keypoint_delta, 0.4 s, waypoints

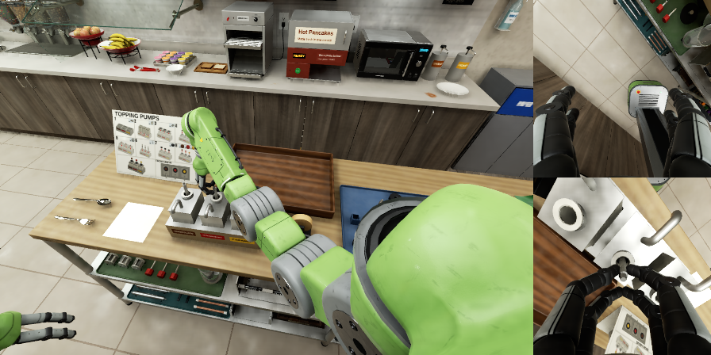R -186 602 554, -1 100 -1, -81 -1 -59, 6, tips 19 -9 146, 18 13 146, -18 5 146, -18 -5 146. L -510 616 92, 0 100 0, 82 0 57, 126, tips 18 74 147, 18 -74 147, -18 -74 147, -18 74 147. Base. Head -35 45. Camera 805, 0 71 71, 100 0 0

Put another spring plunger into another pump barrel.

R500500500513500509488500491t500490500i500510500m500512500r500488500 L500500500 B500500500
